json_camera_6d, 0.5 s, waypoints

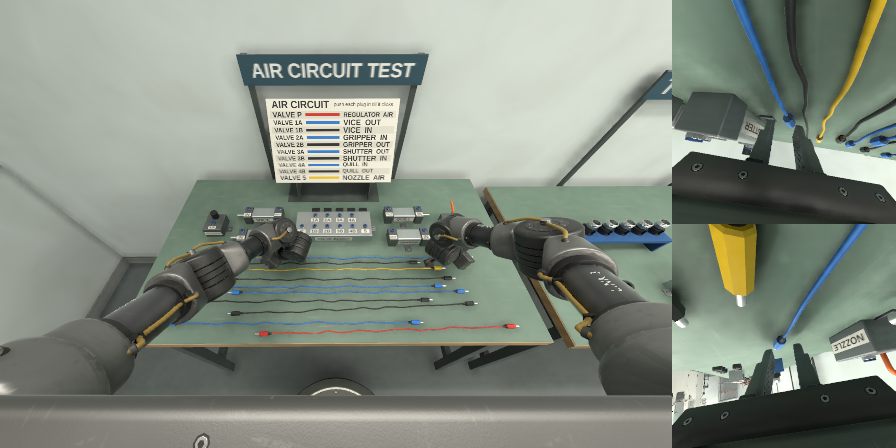R 459 106 869, 69 14 71, -42 -71 56, 27. L -264 109 872, -72 19 67, -35 73 -59, 26. Base. Head 0 52. Camera 777, 0 -62 -78
{"right": {"position": [0.459, 0.106, 0.869], "rotation": [-0.580, 0.689, 0.433, -0.425, -0.710, 0.561], "gripper": 0.027}, "left": {"position": [-0.264, 0.109, 0.872], "rotation": [0.603, 0.652, 0.460, -0.347, 0.733, -0.585], "gripper": 0.026}, "base": [0.000, 0.000, 0.000], "head": [0.001, 0.900]}

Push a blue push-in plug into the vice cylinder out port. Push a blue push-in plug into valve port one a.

{"right": {"position": [0.461, 0.112, 0.877], "rotation": [-0.581, 0.688, 0.435, -0.424, -0.712, 0.560], "gripper": 0.027}, "left": {"position": [-0.265, 0.112, 0.882], "rotation": [0.604, 0.651, 0.460, -0.348, 0.734, -0.583], "gripper": 0.026}, "base": [0.000, 0.000, 0.000], "head": [0.002, 0.900]}
